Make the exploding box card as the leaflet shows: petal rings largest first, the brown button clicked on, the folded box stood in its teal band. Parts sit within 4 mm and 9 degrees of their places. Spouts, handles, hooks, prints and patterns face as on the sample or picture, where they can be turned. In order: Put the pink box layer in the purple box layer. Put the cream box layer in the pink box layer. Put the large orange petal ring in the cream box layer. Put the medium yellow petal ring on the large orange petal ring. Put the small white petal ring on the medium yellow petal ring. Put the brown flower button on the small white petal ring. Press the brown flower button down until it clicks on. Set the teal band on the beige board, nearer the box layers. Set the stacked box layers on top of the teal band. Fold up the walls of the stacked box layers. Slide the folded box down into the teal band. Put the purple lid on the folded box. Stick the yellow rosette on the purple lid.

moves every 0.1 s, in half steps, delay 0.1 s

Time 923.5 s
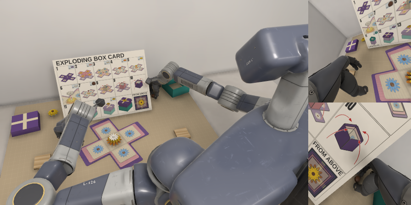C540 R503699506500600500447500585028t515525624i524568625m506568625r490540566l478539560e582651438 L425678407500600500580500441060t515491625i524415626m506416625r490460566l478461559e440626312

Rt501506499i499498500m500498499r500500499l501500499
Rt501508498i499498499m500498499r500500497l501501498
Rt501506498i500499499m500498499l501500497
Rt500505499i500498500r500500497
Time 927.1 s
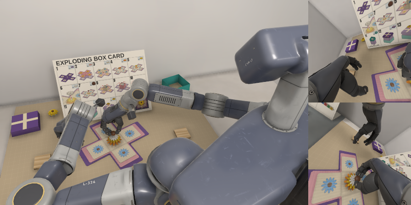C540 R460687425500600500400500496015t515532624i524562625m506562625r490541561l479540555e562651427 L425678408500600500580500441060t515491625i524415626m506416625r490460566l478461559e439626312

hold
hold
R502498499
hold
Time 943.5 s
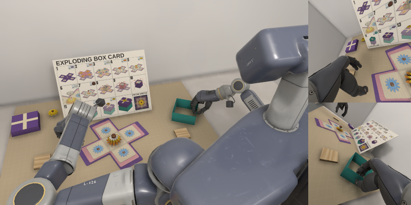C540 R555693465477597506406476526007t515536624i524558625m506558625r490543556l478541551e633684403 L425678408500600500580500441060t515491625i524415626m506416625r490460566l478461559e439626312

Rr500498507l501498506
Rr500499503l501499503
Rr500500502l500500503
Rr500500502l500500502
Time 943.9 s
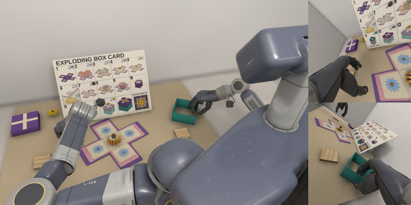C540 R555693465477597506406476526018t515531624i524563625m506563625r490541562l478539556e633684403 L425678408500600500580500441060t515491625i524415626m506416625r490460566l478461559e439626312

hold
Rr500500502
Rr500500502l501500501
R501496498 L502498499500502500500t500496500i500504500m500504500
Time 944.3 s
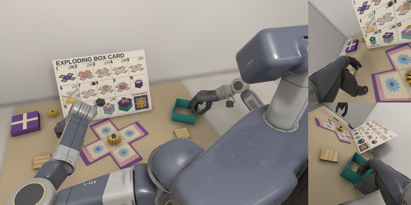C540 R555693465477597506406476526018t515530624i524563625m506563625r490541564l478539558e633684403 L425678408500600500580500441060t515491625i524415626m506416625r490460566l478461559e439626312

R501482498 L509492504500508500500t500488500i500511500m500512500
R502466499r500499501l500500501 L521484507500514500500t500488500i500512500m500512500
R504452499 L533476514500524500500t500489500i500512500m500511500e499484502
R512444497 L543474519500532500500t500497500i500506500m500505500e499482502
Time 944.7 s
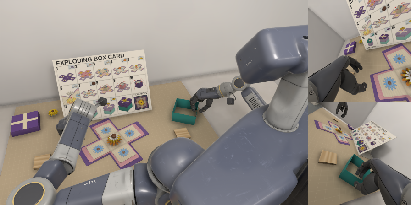C540 R555688465477597506406476526018t515530624i524563625m506563625r490540566l479539560e634683405 L428676409500600500575500434038t515480625i524427626m506428625r490460566l478461559e439625312

R533438493e524476520 L550480522501536502500t500497500i500503500
R555434489e533480516 L552488523500536500500t500497499i500503499m500502499
R565434486 L552494523500536500500t501489497i499506498m500506498r500500498l501500499
R563436487 L550496524500538500500t500499500i500500499m501500500r500500501l501500500
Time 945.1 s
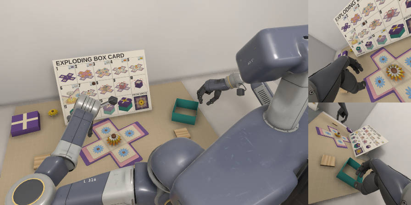C540 R562676463477597507406476526018t515530624i524563625m506563625r490540566l478539560e639678409 L437673413500600500558500419029t515476624i524432625m506431625r490460566l478461559e439623313

R551450488 L550500524500538500500i500498501m500498501r500500501l500500501e498506515
R537464492 L550502524502538499500m500497501l500500501e498500515
R521480494 L550510524501538498500e498510517
R512490497 L548518522500536500500e500520521
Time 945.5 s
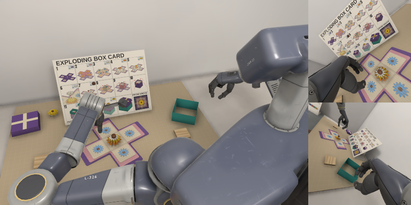C540 R574664461477597507406476526018t515530624i524563625m506563625r490540566l478539560e644674410 L449673419500600500529500404028t515475624i524432626m506432625r490460566l479461560e439624317

L547526520500534500500e500524523
L543534519500532500500e501524525
R501498498 L530540512500524500500e501522520
L518538505500514500500
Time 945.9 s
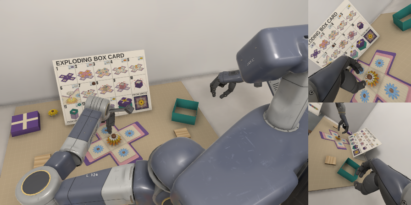C540 R574664461477597506406476526018t515530624i524563625m506563625r490540566l478539560e645673410 L458679424500600500507500400028t515475624i524432626m506432625r490460566l479461560e439629322

L509526502
L502512499
L499504498
hold
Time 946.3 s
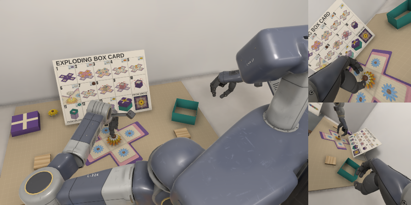C540 R574663461477597506406476526018t515530624i524563625m506563625r490540566l478539560e645673411 L460685425500600500500500400028t515475624i524432626m506432625r490460566l479461560e439632323

L501500498
hold
hold
hold
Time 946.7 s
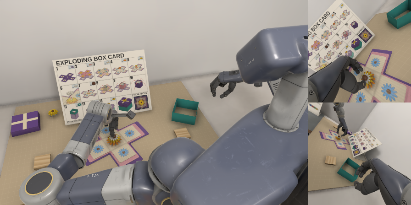C540 R574663461477597506406476526018t515530624i524563625m506563625r490540566l478539560e645673411 L460685425500600500500500400028t515475624i524432626m506432625r490460566l479461560e439632323

hold
hold
L499500498
hold
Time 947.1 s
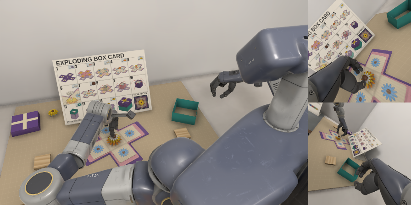C540 R574663461477597506406476526018t515530624i524563625m506563625r490540566l478539560e645673410 L460685425500600500500500400028t515475624i524432626m506432625r490460566l479461560e439632323

L499498498
hold
hold
L499512498t500498500i500501500
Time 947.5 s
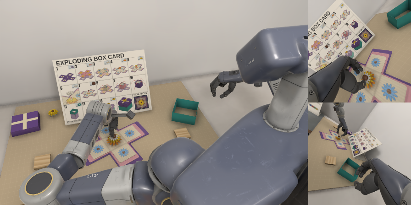C540 R574663461477597506406476526018t515530624i524563625m506563625r490540566l478539560e645673410 L460685425500600500501500400028t515475624i524432626m506432625r490460566l479461560e439632323

L499526498t501494499i500503499m500502499r500500499l500500499
L499530498501498498500t500498500i500502500m500502500r499500500l501500500
L499526498l500500501
L499516498l500500501
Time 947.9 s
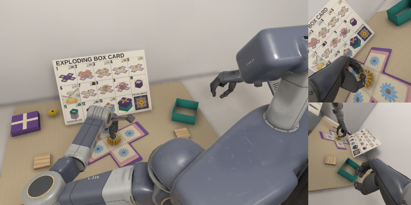C540 R574663461477597506406476526018t515530624i524563625m506563625r490540566l478539560e645673411 L460690425500600500501500400023t515471624i524434625m506433625r490460566l479461559e440635323

hold
hold
Lt500496500i500505500m500504500
Lt500495500i500506500m500505500
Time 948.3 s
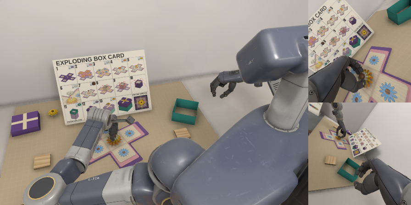C540 R574663461477597506406476526018t515530624i524563625m506563625r490540566l478539560e645673411 L460692425501600500501500400023t515472624i524434626m506434625r489460566l479461560e440636322

Lt500495500i500506500m500505500
L501500498t500500499i500501499m500505500
Lt500500499m500505500
Lt501489498i499508498m500503499r501500499l500500499
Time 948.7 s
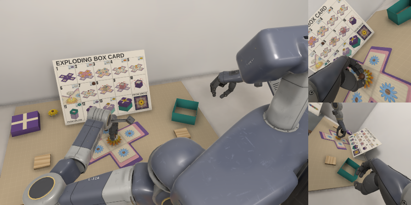C540 R574663461477597506406476526018t515530624i524563625m506563625r490540566l478539560e645673410 L460692425501600500501500400018t515471625i524437626m506440625r489460566l479461560e440636322

Lt502480495i498512497m500505497r501500497l501500497
Lt503475492i498514496m500509495
Lt502479493i498511497m500508496r500500497l501499497
Li498511496r500500497l501500497
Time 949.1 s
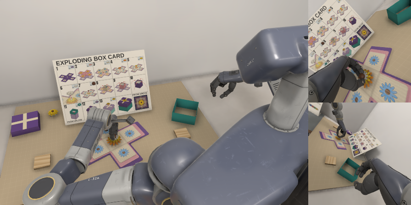C540 R574663461477597506406476526018t515530624i524563625m506563625r490540566l478539560e645673410 L460692425501600500501500400012t515468625i524440625m507441625r491460564l479461557e440636322

Lt503477492i498511496m499509496l500500498
Lt503477491r500500497l500500498
Ll500500498
Rt500495500i500505500m500505500 L501496498r499500497l500499498
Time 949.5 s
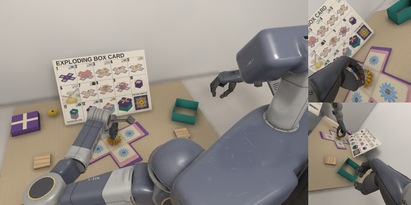C540 R574663461477597506406476526018t515530624i524563625m506563625r490540566l478539560e645673411 L460692425501600500501500400012t515468625i524441625m506441625r491460560l479461554e440636322

R501502502496504501500t500486500i500514500m500514500 L499482498
R502506506490508501500t500479500i500521500m500521500 L500464500e495474505
R505512509484514500500t500481500i500519500m500519500 L502450499m500508496r500499498l500499498
R506516513478518502500t500488500 L509442502501502502500
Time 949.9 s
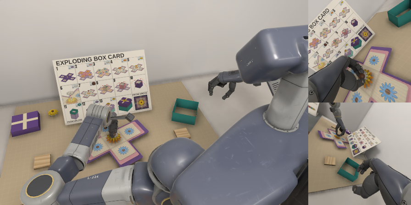C540 R574664462477597502408477531052t515514624i524580625m506581625r490540566l478539560e645673411 L460687425501600500501500400012t515468624i524441625m506441625r490460558l478460553e440634322

R506518513474522505500 L528438513501512502500
R506518515475522507500 L551438525500522500500r500498499l500499500
R507518517475522507500 L568438535499528498500e501472558
R506520515475522507500e496506493 L578440541500532500500e504470567
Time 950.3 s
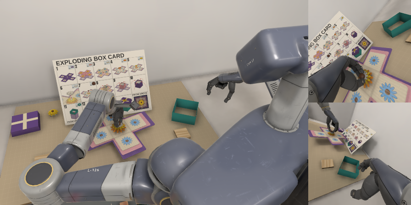C540 R575669465472595488415481549067t515506624i524588625m507588625r490540566l478539560e644674410 L467674429500600500490500400012t515468624i524441625m506441625r490458556l478458551e439628327

R508520514477524508500e498512492 L584450543500534500500e508476575
R508520514478524510500 L586464543500536500500e516490581
R508518514477524513500 L587476544500538500500e520494580
R506520513477524515500 L589492544500538500500e526502580
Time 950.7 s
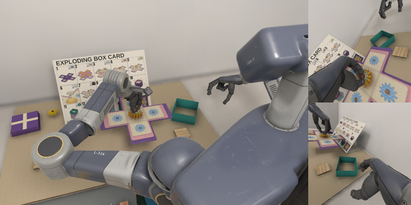C540 R577673468462590477426486566068t515506624i524588625m507588625r490540566l478539560e643676408 L486664438500600500464500407012t515468624i524441625m506441625r490457556l478458551e441623343

R506518513479524514500 L589496546502536499500e532510580
R508518512479524514500 L587498544502536499500e538512579
R507520511480524516500 L586500543500536500500e548512582
R508520512482524517500 L587498544500536500500e553508579
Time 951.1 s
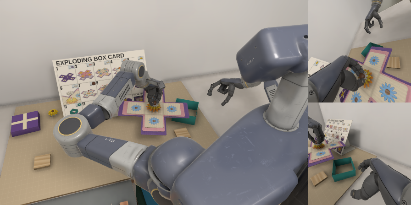C540 R577677471447580470441491580068t515506624i524588625m506588625r490540566l478539560e641680404 L505664449500600500440500420012t515468624i524441625m506441625r490457556l478458551e448623360

R508522512483524519500 L587500544502536499500e562506581
R507524511483526519500 L587500544502536499500e569504578
R507526509485526521500 L587500544500538500500e578502574
R507526509485526521500 L586506543500536500500e585502568
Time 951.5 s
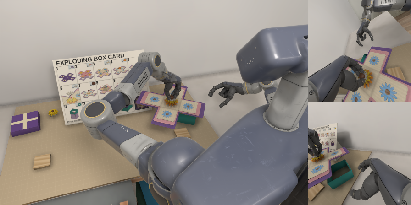C540 R578682474431567472459495591068t515506624i524588625m507588625r490540566l478539560e637685398 L524664459500600499420500440012t515468624i524441625m506441625r490457556l478458551e461625378

R507528509487524520500 L579522538502534499500i497512495
R506532507489522520500 L567536533502528499500
R503534503492518515500 L543540521502518499500
R501534502496510507500 L519538509502510499500
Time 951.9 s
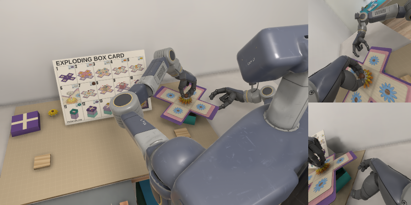C540 R579688477417552479476499597068t515506624i524588625m506588625r490540566l478539560e630690390 L541670467500600499408500461012t515468624i524441625m506441625r490457556l478458551e480627391

R500524500499504502500 L502526501
R499512498 L499514498i498512496m499507497
R499504496
hold
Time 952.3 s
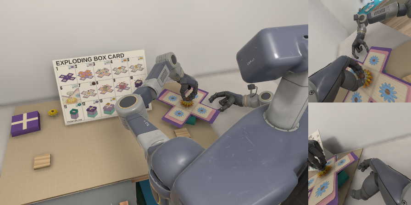C540 R579693477416550481479500598068t515506624i524588625m506588625r490540566l478539560e627692387 L542675468500600500407500463012t515468624i524441625m506441625r490457556l478458551e484630392

L499498496
R499498498
hold
hold
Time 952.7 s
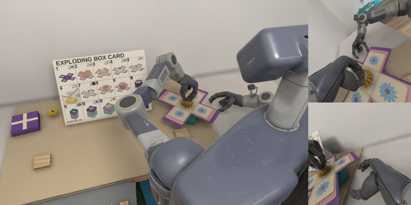C540 R579693477416550481479500598068t515506624i524588625m506588625r490540566l478539560e626692387 L542675468500600500407500463012t514468624i524441625m505441625r490457556l478458551e484630392

hold
hold
hold
R497498497 L499498496
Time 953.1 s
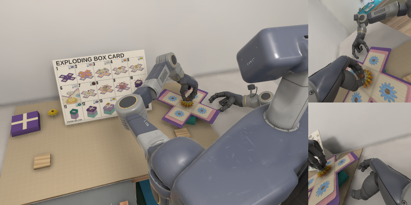C540 R579693477416550481479500598068t515506624i524588625m506588625r490540566l478539560e627692387 L542675468500600500407500463012t514468624i524441625m505441625r490457556l478458551e484630392

hold
hold
hold
R481500493 L497506497
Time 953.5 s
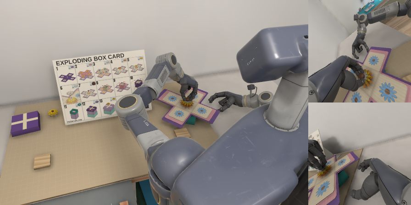C540 R579693477416550481479500598068t515506624i524588625m506588625r490540566l478539560e626692387 L542675468500600500407500463012t514468624i524441625m505441625r490457556l478458551e484630392

R461500488 L495514497
R444498486 L495516497
R440490485 L497514497
R459468488
